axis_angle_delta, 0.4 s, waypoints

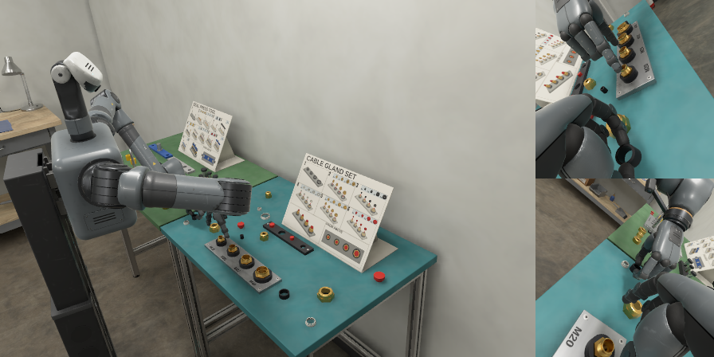R 409 92 85, 0 2 -100, -18 98 2, 69, tips 17 -11 123, 29 104 124, 6 44 81, -13 40 66. L 373 278 46, 1 1 -100, -51 86 0, 10, tips 17 -27 108, 25 -62 109, 6 -44 71, -13 -41 63. Base. Camera 68 -1247 959, 34 82 -45, 90 -42 -9

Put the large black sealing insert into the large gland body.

right position: 0.1 -0.7 0.0; rotation: -0.24 0.04 -0.97 2.1; gripper: 5.9; thumb: 0.0 0.6 0.0; index: -0.1 -1.1 0.1; middle: 0.0 0.0 -0.5; ring: 0.0 0.0 0.0
left position: 0.2 -0.7 0.1; gripper: 0.9; thumb: 0.0 -0.1 -0.1; index: 0.0 0.2 -0.1; middle: 0.0 0.0 0.0; ring: 0.0 0.0 0.1
base: 0.0 0.0 0.0
